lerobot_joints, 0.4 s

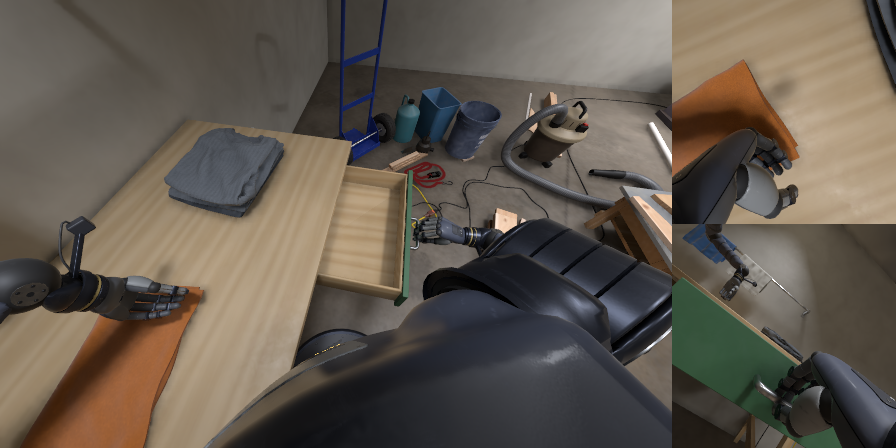R joints -17 36 26 52 131 -95 -121, 303 -454 712, 50 58 -64, 42 49 77, 5, tips 15 37 124, 22 56 125, 5 57 125, -12 58 122, -28 53 109. L joints 81 70 -99 121 86 -64 113, 401 204 879, -26 -73 -64, -39 -53 76, 20, tips 15 -30 124, 21 -64 125, 4 -65 125, -12 -65 122, -27 -67 109. Torso joints 680. Base. Head -28 57. Camera 112 -33 1378, 47 -26 -84, -48 -88 0
{"right_j1.pos": -17.3, "right_j2.pos": 35.5, "right_j3.pos": 26.2, "right_j4.pos": 51.5, "right_j5.pos": 130.5, "right_j6.pos": -94.9, "right_j7.pos": -120.6, "right_grip.pos": 5, "right_thumb_x.pos": 15.5, "right_thumb_y.pos": 36.7, "right_thumb_z.pos": 123.6, "right_index_x.pos": 21.7, "right_index_y.pos": 56.4, "right_index_z.pos": 125.2, "right_middle_x.pos": 4.8, "right_middle_y.pos": 57.3, "right_middle_z.pos": 125.2, "right_ring_x.pos": -12.4, "right_ring_y.pos": 58.2, "right_ring_z.pos": 121.8, "right_little_x.pos": -27.9, "right_little_y.pos": 52.9, "right_little_z.pos": 109.3, "left_j1.pos": 80.6, "left_j2.pos": 69.5, "left_j3.pos": -98.9, "left_j4.pos": 121.3, "left_j5.pos": 86.2, "left_j6.pos": -63.6, "left_j7.pos": 113.0, "left_grip.pos": 21, "left_thumb_x.pos": 14.9, "left_thumb_y.pos": -29.5, "left_thumb_z.pos": 124.2, "left_index_x.pos": 21.0, "left_index_y.pos": -64.4, "left_index_z.pos": 125.1, "left_middle_x.pos": 3.7, "left_middle_y.pos": -64.9, "left_middle_z.pos": 125.0, "left_ring_x.pos": -12.1, "left_ring_y.pos": -65.0, "left_ring_z.pos": 121.9, "left_little_x.pos": -27.2, "left_little_y.pos": -67.2, "left_little_z.pos": 108.8, "t1.pos": 680.2, "forward.pos": 0.0, "left.pos": 0.0, "turn_left.pos": 0.0, "pan.pos": -28.5, "tilt.pos": 57.3}

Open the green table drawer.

{"right_j1.pos": -17.3, "right_j2.pos": 36.4, "right_j3.pos": 26.7, "right_j4.pos": 49.6, "right_j5.pos": 130.7, "right_j6.pos": -96.6, "right_j7.pos": -121.2, "right_grip.pos": 0, "right_thumb_x.pos": 18.3, "right_thumb_y.pos": 65.4, "right_thumb_z.pos": 110.0, "right_index_x.pos": 20.0, "right_index_y.pos": 39.7, "right_index_z.pos": 117.7, "right_middle_x.pos": 4.9, "right_middle_y.pos": 47.7, "right_middle_z.pos": 120.6, "right_ring_x.pos": -11.9, "right_ring_y.pos": 53.3, "right_ring_z.pos": 120.1, "right_little_x.pos": -27.8, "right_little_y.pos": 52.9, "right_little_z.pos": 109.3, "left_j1.pos": 80.6, "left_j2.pos": 69.6, "left_j3.pos": -98.9, "left_j4.pos": 121.4, "left_j5.pos": 86.2, "left_j6.pos": -63.6, "left_j7.pos": 113.1, "left_grip.pos": 21, "left_thumb_x.pos": 14.8, "left_thumb_y.pos": -29.4, "left_thumb_z.pos": 124.2, "left_index_x.pos": 20.6, "left_index_y.pos": -64.2, "left_index_z.pos": 125.7, "left_middle_x.pos": 3.6, "left_middle_y.pos": -65.5, "left_middle_z.pos": 125.4, "left_ring_x.pos": -12.1, "left_ring_y.pos": -65.1, "left_ring_z.pos": 121.8, "left_little_x.pos": -27.1, "left_little_y.pos": -67.2, "left_little_z.pos": 108.8, "t1.pos": 680.3, "forward.pos": 0.0, "left.pos": 0.0, "turn_left.pos": 0.0, "pan.pos": -28.4, "tilt.pos": 57.3}
